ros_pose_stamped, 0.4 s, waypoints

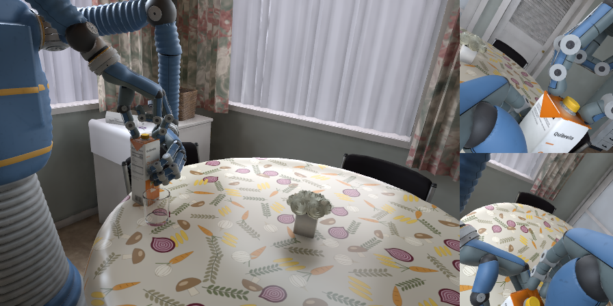R 562 297 997, 2 4 -100, 64 77 4, 36, tips 26 44 198, 42 106 200, 11 105 199, -18 65 106. L 562 291 873, 9 -92 -38, -100 -8 -3, 60, tips 27 -29 198, 37 -116 199, 7 -115 199, -22 -114 194. Camera 1339 -314 1282, -55 76 -34, 79 60 6
right_pose: {position: {x: 0.5622, y: 0.2970, z: 0.9971}, orientation: {x: 0.339, y: 0.941, z: 0.022, w: 0.002}}
right_gripper: {position: 0.0355}
right_thumb: {thumb_x: 0.0261, thumb_y: 0.0442, thumb_z: 0.1978}
right_index: {index_x: 0.0420, index_y: 0.1059, index_z: 0.1998}
right_middle: {middle_x: 0.0108, middle_y: 0.1054, middle_z: 0.1991}
right_ring: {ring_x: -0.0182, ring_y: 0.0648, ring_z: 0.1063}
left_pose: {position: {x: 0.5624, y: 0.2911, z: 0.8731}, orientation: {x: 0.606, y: -0.567, z: 0.418, w: 0.369}}
left_gripper: {position: 0.0603}
left_thumb: {thumb_x: 0.0265, thumb_y: -0.0292, thumb_z: 0.1977}
left_index: {index_x: 0.0374, index_y: -0.1156, index_z: 0.1994}
left_middle: {middle_x: 0.0074, middle_y: -0.1151, middle_z: 0.1994}
left_ring: {ring_x: -0.0216, ring_y: -0.1136, ring_z: 0.1937}

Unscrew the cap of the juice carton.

right_pose: {position: {x: 0.5632, y: 0.2956, z: 0.9971}, orientation: {x: 0.461, y: 0.887, z: 0.019, w: 0.015}}
right_gripper: {position: 0.0359}
right_thumb: {thumb_x: 0.0262, thumb_y: 0.0443, thumb_z: 0.1978}
right_ring: {ring_x: -0.0185, ring_y: 0.0642, ring_z: 0.1062}
left_pose: {position: {x: 0.5625, y: 0.2909, z: 0.8711}, orientation: {x: 0.608, y: -0.567, z: 0.417, w: 0.368}}
left_gripper: {position: 0.0456}
left_thumb: {thumb_x: 0.0256, thumb_y: -0.0684, thumb_z: 0.1882}
left_index: {index_x: 0.0369, index_y: -0.0939, index_z: 0.1944}
left_middle: {middle_x: 0.0078, middle_y: -0.1071, middle_z: 0.1974}
left_ring: {ring_x: -0.0220, ring_y: -0.1090, ring_z: 0.1926}
